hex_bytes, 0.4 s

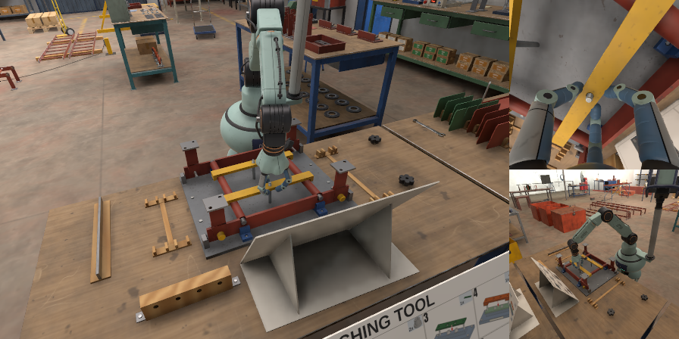R 27 592 729, -5 99 13, 38 14 -91, 32, tips 0 -27 149, 18 14 144, -18 14 144. Base. Camera 676, -2 58 81, 100 4 0

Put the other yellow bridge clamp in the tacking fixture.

7FF80581A800800800BB28006E884887089C83378B8A4837800800800
